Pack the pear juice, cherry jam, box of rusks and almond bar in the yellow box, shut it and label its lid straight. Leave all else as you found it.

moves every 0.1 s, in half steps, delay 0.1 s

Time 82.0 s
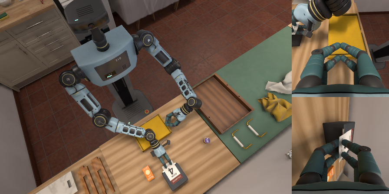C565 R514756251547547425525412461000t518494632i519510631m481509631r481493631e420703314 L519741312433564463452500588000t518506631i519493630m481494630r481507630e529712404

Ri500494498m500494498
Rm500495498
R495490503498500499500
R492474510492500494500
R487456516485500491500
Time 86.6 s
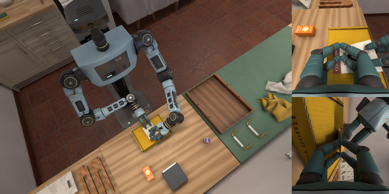C565 R484749311550536421519407470000t519494632i519508631m481507631r481492631e389719320 L493750293433564463452500588000t518506630i519493630m481494630r481507630e517714389

R495496505t500495500i500505500m500506500r500495500
Rt500490499i500506500m500507500r500491500
R496498507t500491499r500492499
R496498507t500493499r500493499
R496498507t500497499 L499506502
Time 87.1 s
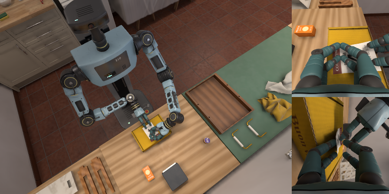C565 R483748311550536421519407470016t519482631i519514631m481514631r481481631e388719320 L493750293433564463452500588000t518506630i519493631m481495629r481508630e517714389

Ri500498499m500499500r500501499
Rt500505499i500494498m500496499r500508498 Lr500496499
Rt500506499
R497498505
Lm500501500
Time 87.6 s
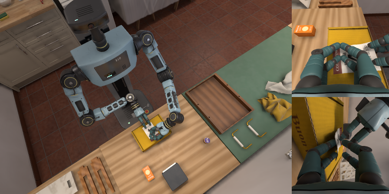C565 R483748312550536421519407470009t519485631i519510630m481511630r481485631e388719320 L493750293433564463452500588000t518506630i519493631m481495629r481508630e517714389

R496498507i500500499r500504499
Rt500499501i500506502m500504502r500500501
Rt500499501i500506502m500504501r500498501 Lr500497499
Rm500504501
hold
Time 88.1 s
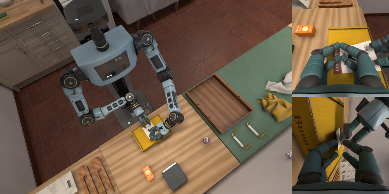C565 R483748312550536421519407470013t519485631i519514631m481514631r481485631e388719321 L493750293433564463452500588000t518506630i519493631m481495630r481508630e517714389

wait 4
R500500500
hold
Lt500499499i500503498
hold
Lm500500499
hold
R494498508 Li500503499
